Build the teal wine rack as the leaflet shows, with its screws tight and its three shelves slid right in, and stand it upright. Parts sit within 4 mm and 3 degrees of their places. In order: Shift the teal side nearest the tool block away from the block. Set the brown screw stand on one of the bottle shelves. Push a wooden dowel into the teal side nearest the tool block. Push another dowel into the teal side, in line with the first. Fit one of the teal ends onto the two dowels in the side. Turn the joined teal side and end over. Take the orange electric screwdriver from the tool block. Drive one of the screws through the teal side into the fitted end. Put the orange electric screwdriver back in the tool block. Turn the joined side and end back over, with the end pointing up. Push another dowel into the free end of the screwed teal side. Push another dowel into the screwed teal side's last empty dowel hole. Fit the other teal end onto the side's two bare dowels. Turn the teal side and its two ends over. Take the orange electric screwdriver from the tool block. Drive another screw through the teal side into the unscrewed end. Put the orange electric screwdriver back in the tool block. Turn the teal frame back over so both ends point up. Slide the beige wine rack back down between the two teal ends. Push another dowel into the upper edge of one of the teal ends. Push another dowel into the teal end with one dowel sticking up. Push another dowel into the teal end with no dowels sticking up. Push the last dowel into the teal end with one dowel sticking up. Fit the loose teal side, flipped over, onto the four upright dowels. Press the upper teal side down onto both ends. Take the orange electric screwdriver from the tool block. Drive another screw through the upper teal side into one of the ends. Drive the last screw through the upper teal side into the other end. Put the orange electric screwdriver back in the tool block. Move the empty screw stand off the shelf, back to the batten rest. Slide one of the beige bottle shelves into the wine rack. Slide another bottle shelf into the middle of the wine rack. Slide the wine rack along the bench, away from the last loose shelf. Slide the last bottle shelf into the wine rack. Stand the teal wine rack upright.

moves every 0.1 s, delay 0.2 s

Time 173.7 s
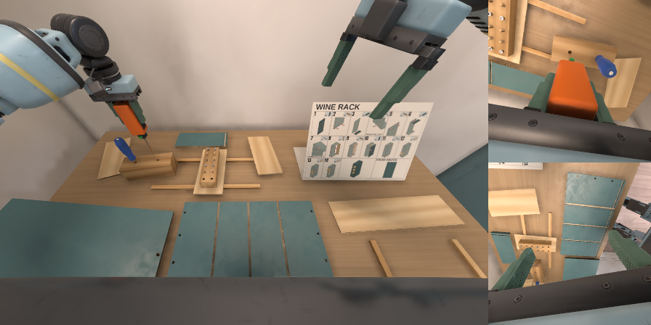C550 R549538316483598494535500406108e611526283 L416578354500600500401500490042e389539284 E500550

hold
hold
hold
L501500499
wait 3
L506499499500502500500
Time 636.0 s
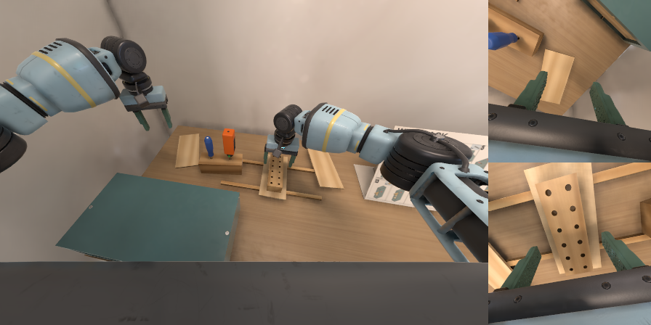C550 R536630355501600499402501519090e585561298 L429589361499600500402499479064e395541292 E500550

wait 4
R500499501
hold
hold
hold
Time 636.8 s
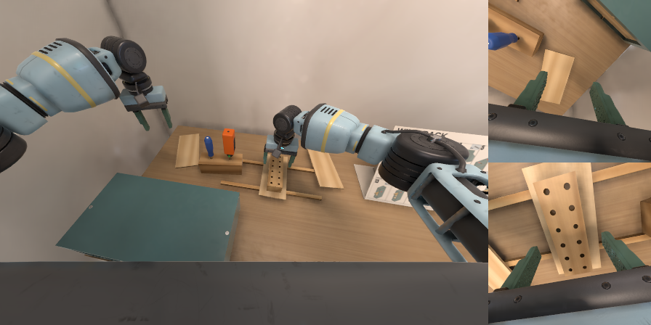C550 R536630356500600500402500519090e585561298 L429589361499600500402499479064e395541292 E500550

R501505501
R502511502
R503519502
R502524502
R502527501500499500500
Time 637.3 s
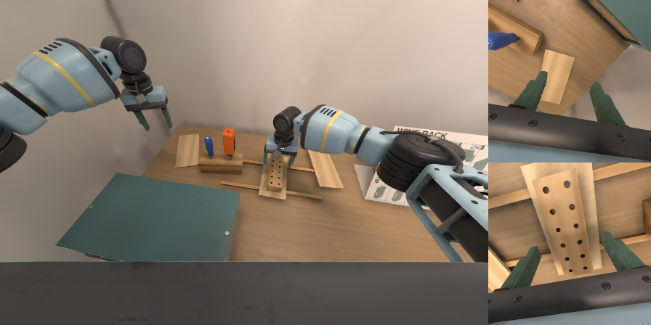C550 R537633356500600500402500519090e584563298 L429589361499600500402499479064e395541292 E500550

R501525501
R500519500
R500513500
hold
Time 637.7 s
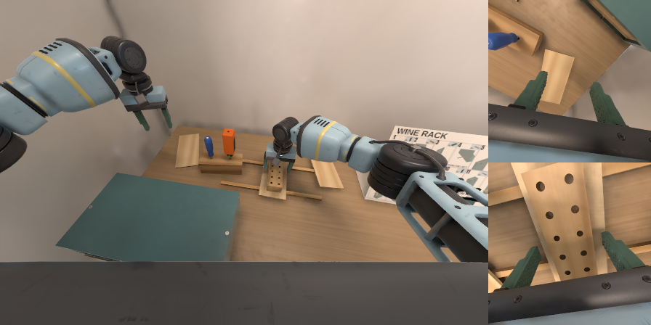C550 R537644357500600500402500518090e581569297 L429589361499600500402499479064e395541292 E500550

R500502500
hold
hold
R500500500500500500460
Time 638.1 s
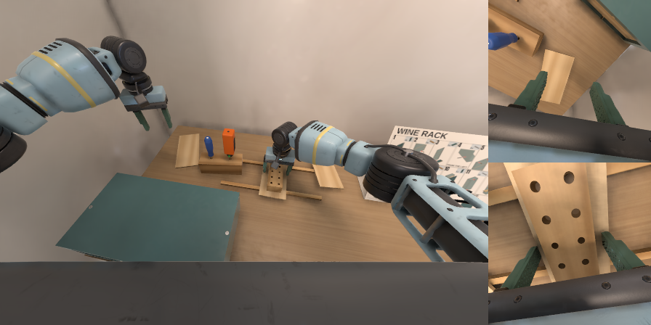C550 R537646357500600500402500518090e581570297 L429589361499600500402499479064e395541292 E500550

R500500500500500500460
R500500500500500500460
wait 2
R500500500500500500460
R500500500500500500472
R500500500
hold
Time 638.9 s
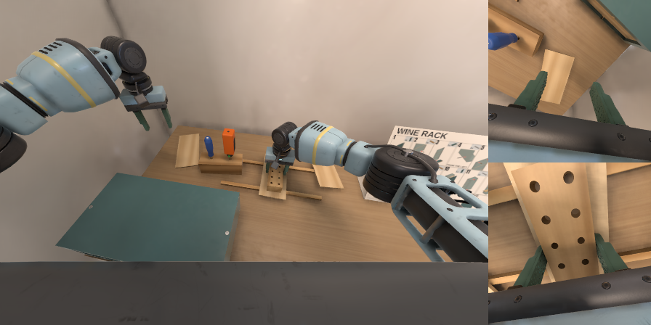C550 R537646357500600500402500518060e581570297 L429589361499600500402499479064e395541292 E500550

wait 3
R500495500
R500489500
R500478501e507486503
R501471499e510482503
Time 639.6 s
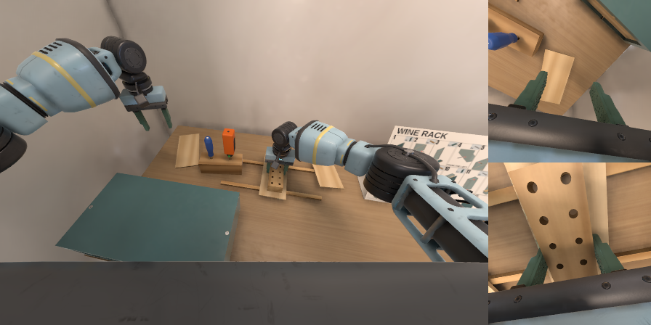C550 R537645356500600500402500518060e582569297 L429589361499600500402499479064e395541291 E500550

R506470495500499500500e516483500
R512475490500497500500e523487496
R524485482500494500500e535491491
R533494474499491501500e544495485
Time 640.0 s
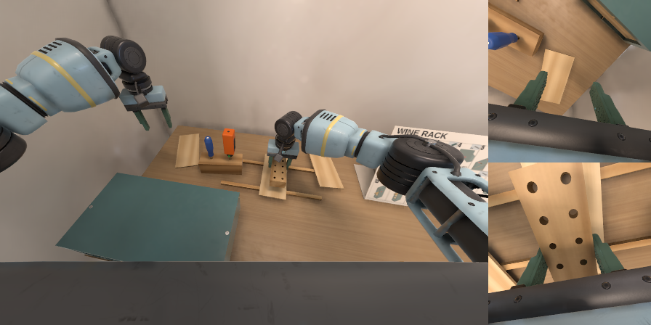C550 R540633355501600501401500516060e589562297 L429589361499600500402499479064e396541292 E500550

R540498469499490501500e548496479
R542499467500489500500e547495475
R543501466500489500500e544495472
R543502467499489500500e542495470
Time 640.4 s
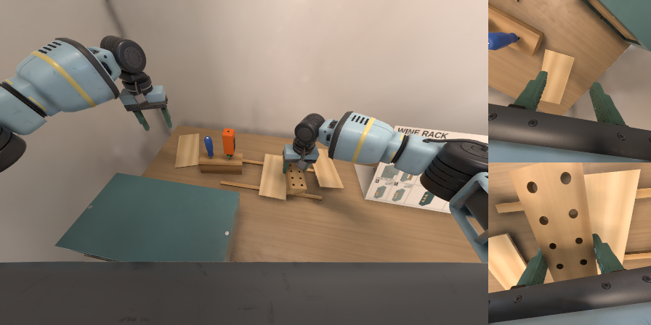C550 R555632342500600501400500501060e608560288 L429589361499600500402499479064e395541291 E500550

R543500467499489500500e539494468
R543501466499489500500e536494465
R542500467500489500500e534494462
R542501467500489500500e531493461
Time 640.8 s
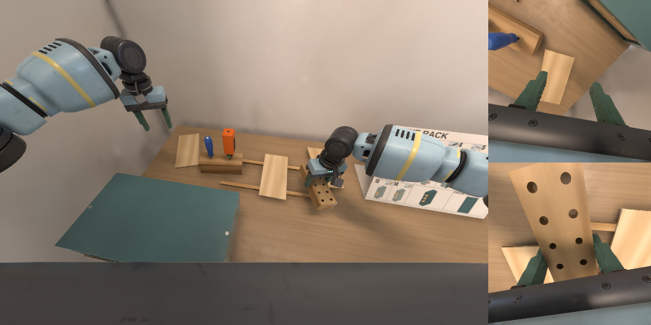C550 R574632328500600500401500485060e626557274 L429589361499600500402499479064e395541291 E500550

R543502466499489500500e529492459
R543499468500489500500
R542501467500489500500
R542501467500490500500
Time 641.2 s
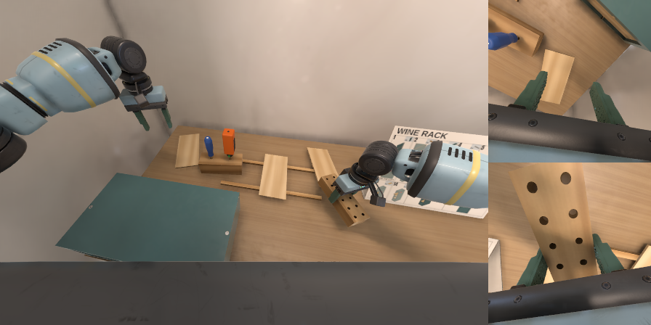C550 R592633313500600500405500468060e638554256 L429589361499600500402499479064e395541291 E500550

R542500467499490499500
R542500467499489499500
R542501467500489500500
R543501467500489500500
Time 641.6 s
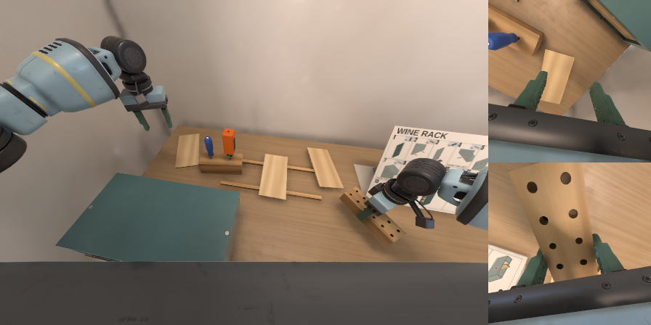C550 R610634299500600500412500453060e645550237 L429589361499600500402499479064e395541292 E500550

R543500467500489500500
R542500467500490500500
R542500467500490499500
R543500467500489499500e498490463
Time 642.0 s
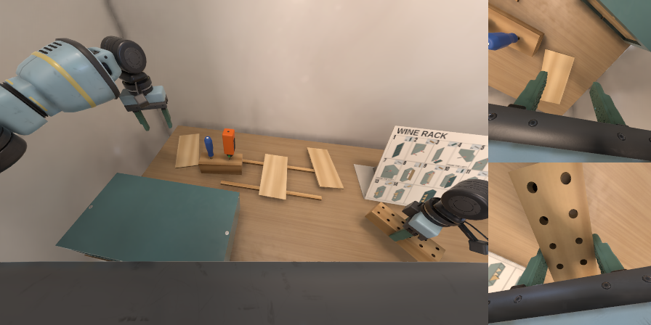C550 R629635285500600500420500440060e647545219 L429589361499600500402499479064e395541292 E500550

R543501467499489500500e496494466
R542501467500489500500
R542501467500489499500
R543498468500489499500
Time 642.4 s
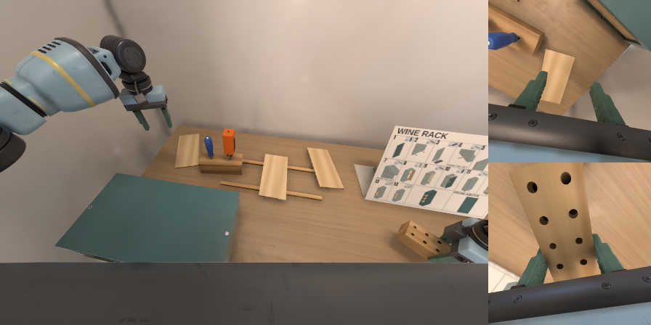C550 R647635269500600500431500428060e646540204 L429589360499600500402499479064e395541291 E500550

R543500466499489500500
R543501467500489500500e496498483
R542501467500489499500e496500484
R540503469500489499500e497501489
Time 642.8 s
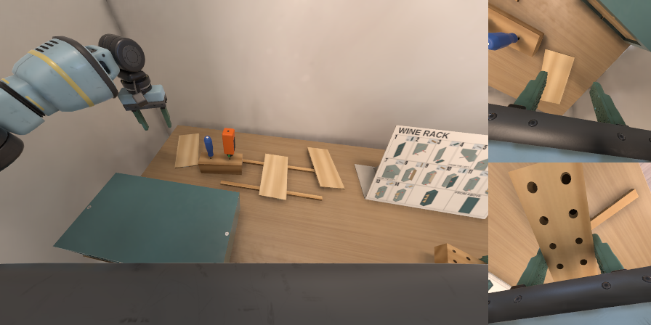C550 R665635256500600500444500417060e644538195 L429589360499600500402499479064e395541291 E500550

R533511473499491500500
R524517482500494500500
R513519491500497499500
R505515497
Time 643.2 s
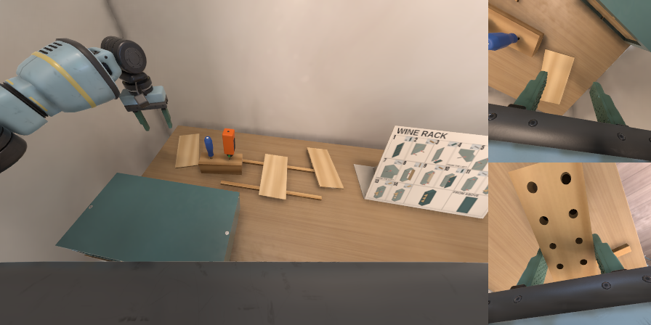C550 R679641245500600500455500411060e644540194 L429589361499600500402499479064e395541292 E500550

R500508500
hold
hold
R500499500500499500500
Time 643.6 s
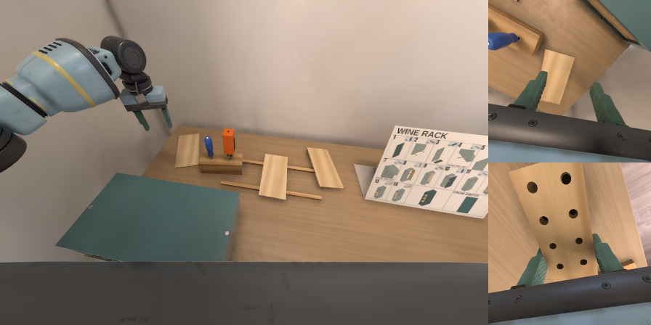C550 R680645244501600500456500410060e644541197 L429589361499600500402499479064e395541292 E500550

hold
hold
R500505500
R500511500
R500513500
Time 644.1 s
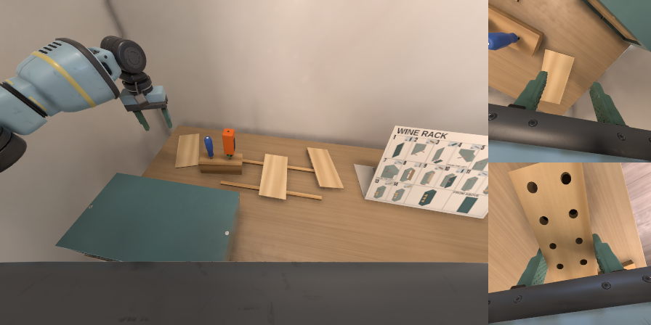C550 R680645244500600500456500410060e645541197 L429589361499600500402499479064e395541292 E500550

R500512500
R500510500
R500506500
R500503499
